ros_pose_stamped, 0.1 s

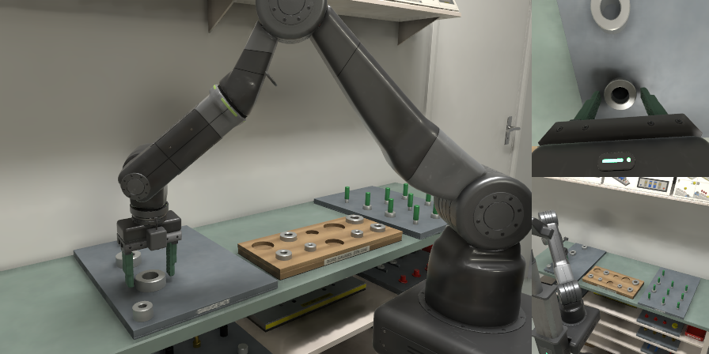R 526 361 44, 14 -1 -99, -9 -100 0, 72. Base. Camera -213 694 420, 74 -64 -23, -65 -76 0
pose: {position: {x: 0.5258, y: 0.3609, z: 0.0436}, orientation: {x: 0.997, y: -0.046, z: 0.069, w: 0.004}}
gripper: {position: 0.0724}
base: {forward: 0.0000, left: 0.0000, turn_left: 0.000}

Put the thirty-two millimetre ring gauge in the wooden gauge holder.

pose: {position: {x: 0.5264, y: 0.3608, z: 0.0437}, orientation: {x: 0.997, y: -0.046, z: 0.069, w: 0.004}}
gripper: {position: 0.0444}
base: {forward: 0.0000, left: -0.0001, turn_left: 0.000}
